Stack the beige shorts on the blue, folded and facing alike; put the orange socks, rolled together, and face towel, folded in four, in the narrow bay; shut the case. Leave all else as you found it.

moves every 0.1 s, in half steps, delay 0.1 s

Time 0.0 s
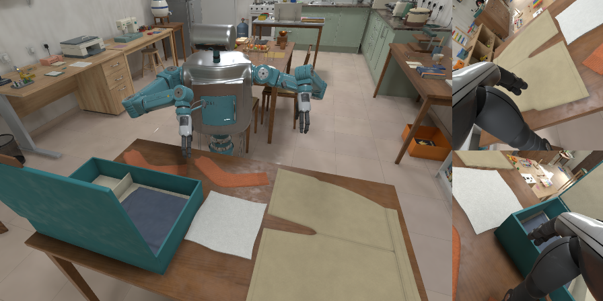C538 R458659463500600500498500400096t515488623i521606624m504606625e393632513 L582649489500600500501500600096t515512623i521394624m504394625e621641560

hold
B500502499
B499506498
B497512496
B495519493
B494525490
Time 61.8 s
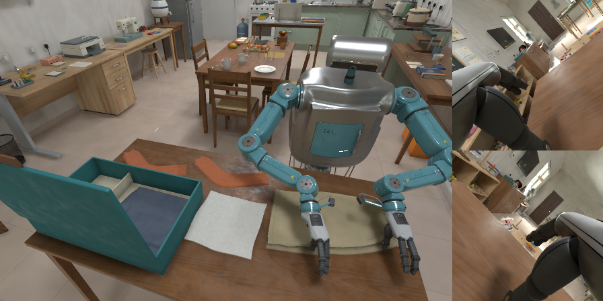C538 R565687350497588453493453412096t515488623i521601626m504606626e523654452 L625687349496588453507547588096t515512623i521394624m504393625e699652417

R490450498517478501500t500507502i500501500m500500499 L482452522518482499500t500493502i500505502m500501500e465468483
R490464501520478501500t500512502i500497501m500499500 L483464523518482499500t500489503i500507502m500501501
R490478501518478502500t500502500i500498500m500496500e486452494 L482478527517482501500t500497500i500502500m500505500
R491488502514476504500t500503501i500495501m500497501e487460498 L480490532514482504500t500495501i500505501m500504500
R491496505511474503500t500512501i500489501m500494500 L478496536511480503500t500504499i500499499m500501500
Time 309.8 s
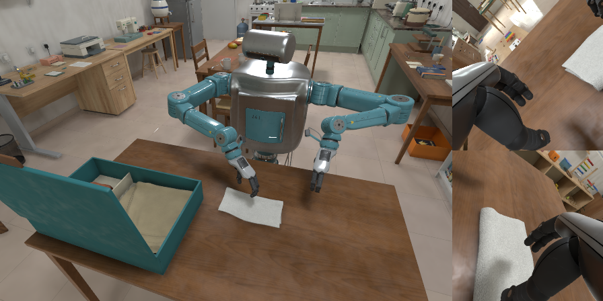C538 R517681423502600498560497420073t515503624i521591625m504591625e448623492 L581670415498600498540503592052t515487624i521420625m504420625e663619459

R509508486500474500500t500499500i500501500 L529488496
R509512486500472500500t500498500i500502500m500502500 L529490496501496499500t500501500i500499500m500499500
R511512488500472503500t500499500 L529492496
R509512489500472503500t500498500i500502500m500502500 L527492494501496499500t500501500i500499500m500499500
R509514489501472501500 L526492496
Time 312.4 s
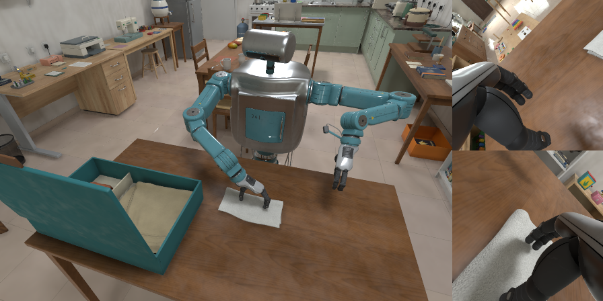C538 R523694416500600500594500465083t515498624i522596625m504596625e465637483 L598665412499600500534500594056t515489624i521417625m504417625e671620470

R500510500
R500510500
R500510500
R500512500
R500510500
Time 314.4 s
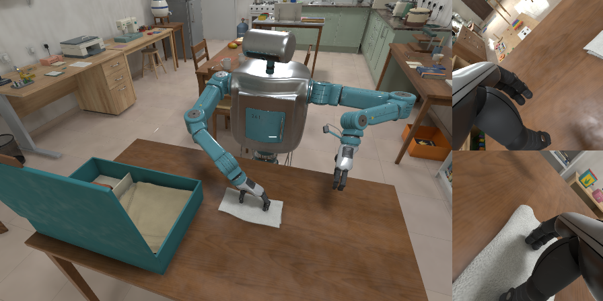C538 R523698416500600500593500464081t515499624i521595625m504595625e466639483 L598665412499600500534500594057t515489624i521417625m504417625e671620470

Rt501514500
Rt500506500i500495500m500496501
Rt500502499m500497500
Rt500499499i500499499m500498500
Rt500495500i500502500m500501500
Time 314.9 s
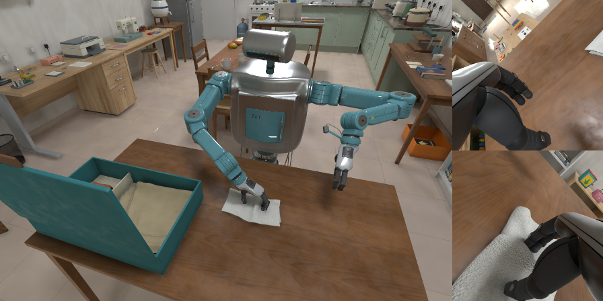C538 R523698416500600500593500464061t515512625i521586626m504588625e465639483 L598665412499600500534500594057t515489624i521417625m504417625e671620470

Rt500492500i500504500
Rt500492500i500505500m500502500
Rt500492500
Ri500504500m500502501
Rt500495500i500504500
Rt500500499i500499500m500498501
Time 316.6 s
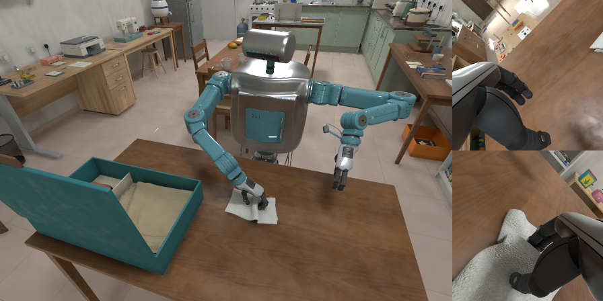C538 R523698416500600500593500464039t515522624i521575625m504578624e465639484 L598665412499600500534500594057t515489624i521417625m504417625e671620470

Rt500489500i501508500m500504501
Rt500492500i500507500m500503501
R499508499t501500500i500501500m500499501
Rt501507500i500497500m500499500
Rt501516499i500491499m500496499
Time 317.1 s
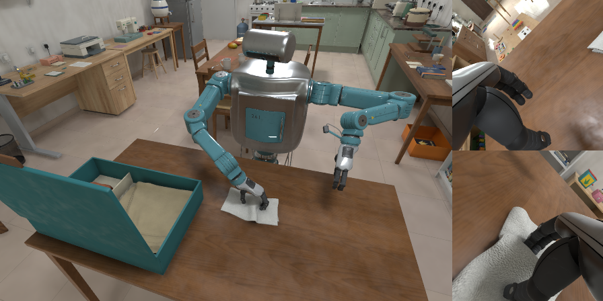C538 R523698416500600500593500464059t515509624i521583625m504583625e465639483 L598665412499600500534500594057t515489624i521417625m504417625e671620470

Rt501524497i499486499m500493499
R499508501t501525496i499484498m500492499
R499508501t501519496i500487498m500492499
Rt501509498i500491499m500493500
Rt500501501i500495500
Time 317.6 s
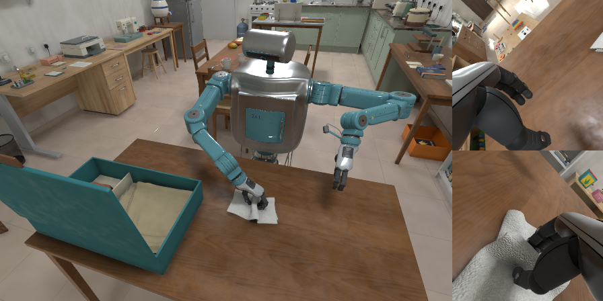C538 R523698416500600500593500464021t516535621i521568624m504574624e465640483 L598665412499600500534500594057t515489624i521417625m504417625e671620470

Rt500498502i500497501
R497508500t500497502m500498501
Rm500497501
Rt500497501i500499500
Rt500499500i500498500m500497500
Rt500504499i500495499m500496499
Rt500509498i500493498m500495499
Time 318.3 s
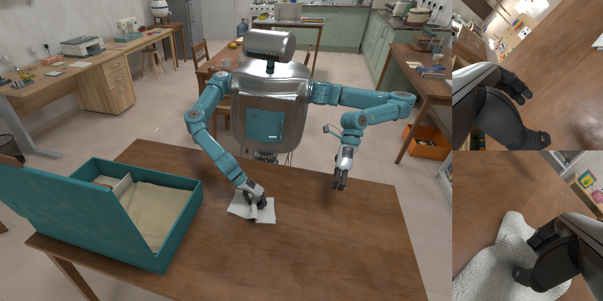C538 R523698416500600500593500464018t516534623i521564625m504568625e466640483 L598665412499600500534500594057t515489624i521417625m504417625e671620470

Rt501516495i500488496m500493498
Rt502516494i499488496m500493498
Rt502515494
Ri499488497m500495499
hold
Rt502515494i500488496m500495499
R497510500t502516494i500487496m500494499
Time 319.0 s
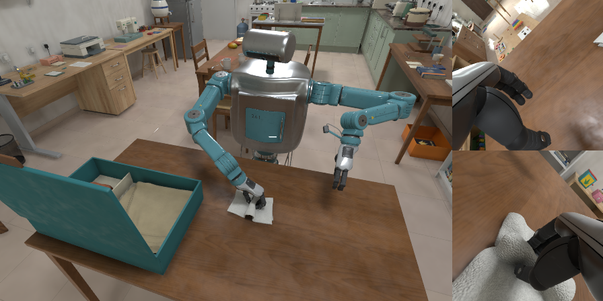C538 R523698416500600500593500464008t516538622i521561624m504562624e466640483 L598665412499600500534500594057t515489624i521417625m504417625e671620470

hold
R499508501t502517494
Ri499487495m500494498
Rt502518493
Ri499486495
hold
hold
hold
Rt502518493m500494498
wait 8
R500500500500500500500
R497494500
R497488500501502501500
R497480500
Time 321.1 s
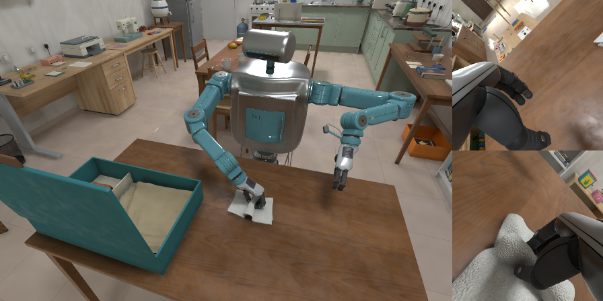C538 R523697416500600500594500465007t515538623i520560625m504561624e465639484 L598665412499600500534500594057t515489624i521417625m504417625e671620470

R499474501
R499472499t502519493m501494498
R499470499
R500470500
R500468500500502500500i500486495
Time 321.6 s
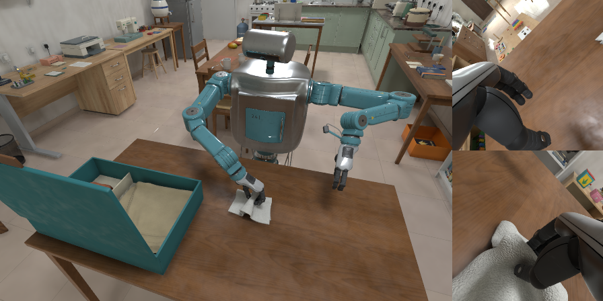C538 R522691416500600500593500464007t515538623i520560625m504560625e464636483 L598665412499600500534500594057t515489624i521417625m504417625e671620470

R499466499500504500500m500493497
R499466499500508500500t502519492
R496466498500510500500
R492464497500510500500e489472502
R490462498501508499500
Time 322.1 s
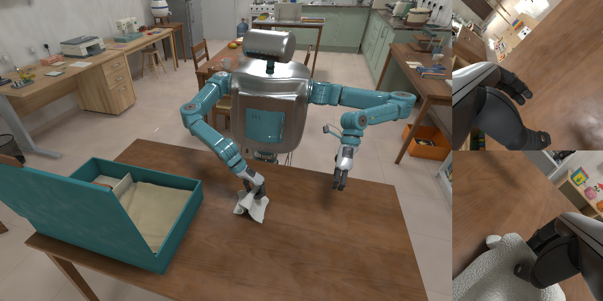C538 R522682416499600500591501459007t516538623i521560625m504560625e462631484 L598665412499600500534500594057t515489624i521417625m504417625e671620470

R489462497500508500500
R489464497500510500500
R489466497500512500500
R486468496500514500500
R485470495499518499500
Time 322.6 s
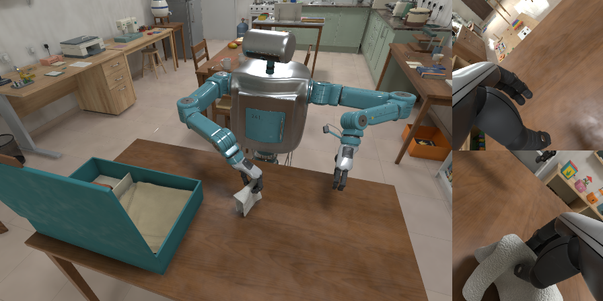C538 R519673415500600500587501451007t515538623i521559625m504560625e459625485 L598665412499600500534500594057t515489624i521417625m504417625e671620470

R483472496499520499500
R480472496499520499500
R480472496499520499500
R478474496499522499500e481472515
R476474495499522499500
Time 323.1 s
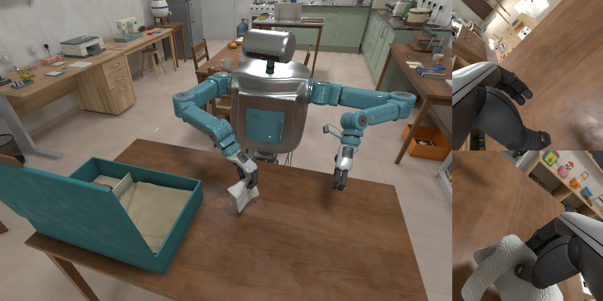C538 R515665414501600499577499437007t514538623i521559625m504560625e455620487 L598665412499600500534500594057t515489624i521417625m504417625e671620470

R476474495499522499500
R475478493499520499500
R473478494499518499500
R482486498499512499500i499486495
hold
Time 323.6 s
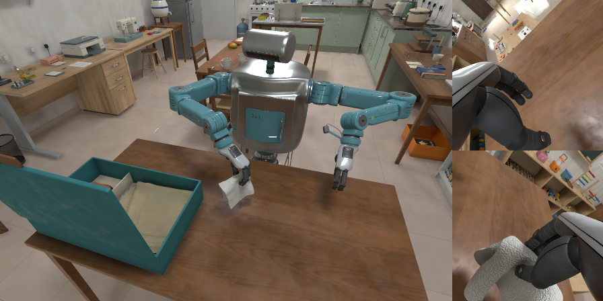C538 R508659413502600498564497423007t514538623i521559625m504560625e451615491 L598665412499600500534500594057t515489624i521417625m504417625e671620470

hold
Rt504520492
hold
hold
Rm500492497
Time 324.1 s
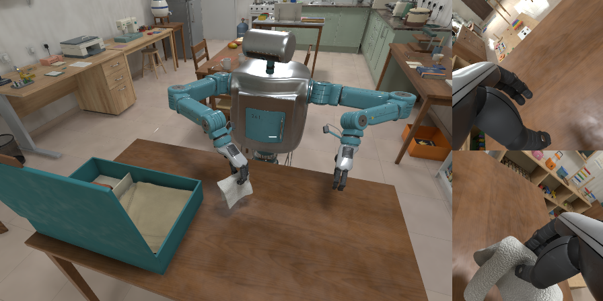C538 R507658413502600497562497422007t514538623i521559625m504560625e450614491 L598665412499600500534500594057t515489624i521417625m504417625e671620470

hold
hold
hold
Ri499486494
hold
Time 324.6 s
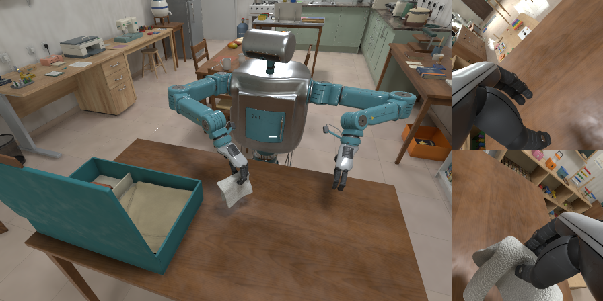C538 R507658413502600497562497422007t514538623i521559625m504560625e450614491 L598665412499600500534500594057t515489624i521417625m504417625e671620470

hold
hold
hold
hold
hold
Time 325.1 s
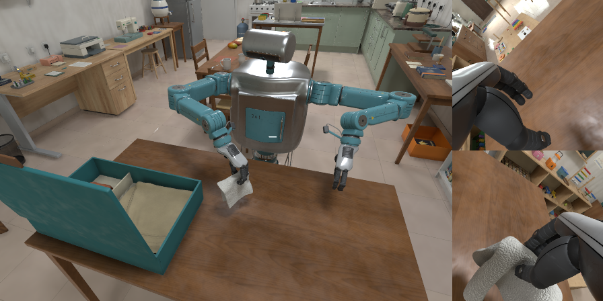C538 R507658413502600497562497422007t514538623i522558625m504560625e450614491 L598665412499600500534500594057t515489624i521417625m504417625e671620470

hold
R487494498496510498500
R475486496490518495500
R468482494487520495500
R466484496487520495500
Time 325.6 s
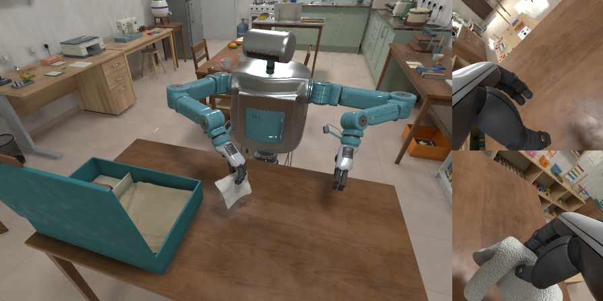C538 R505657412503600494557493418006t513538623i522558625m504560625e448613493 L598665412499600500534500594057t515489624i521417625m504417625e671620470

R465484494486522494500
R465484494486522494500
R465486494487520495500
R463486495487520495500
R463488495487522495500e477494526
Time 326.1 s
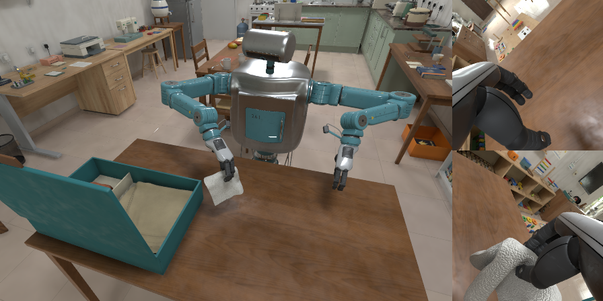C538 R496652410505598481540481411006t513538623i522558625m504561625e441612499 L598665412499600500534500594057t515489624i521417625m504417625e671620470

R463488495486522494500e480494523
R462488494486520494500
R459490494487520495500
R459492494489520494500
R461492495487522495500
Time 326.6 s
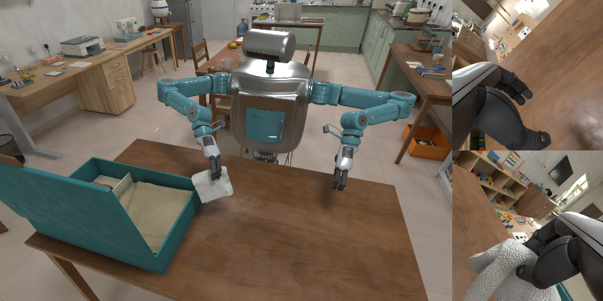C538 R486649408505595469522468408006t512538623i522558625m504561625e436612506 L598665412499600500534500594057t515489624i521417625m504417625e671620470

R458492495485520498500
R459494494483518499500
R458494495484518501500
R458496495483518502500
R455494495483518502500
